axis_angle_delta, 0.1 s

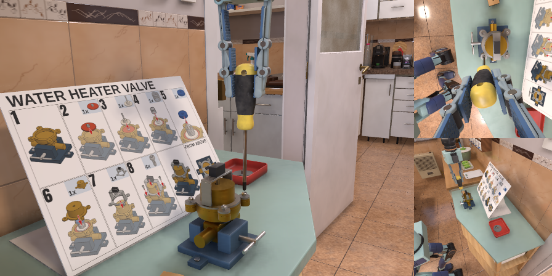R 433 200 1111, 0 0 -100, 100 9 -1, 31. Base. Camera 239 718 1157, 44 -87 -23, -90 -44 -3

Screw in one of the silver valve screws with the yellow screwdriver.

position: 0.0 -0.1 0.0; rotation: 0.01 -0.01 1.00 29.4; gripper: 2.2
base: 0.0 0.0 0.0
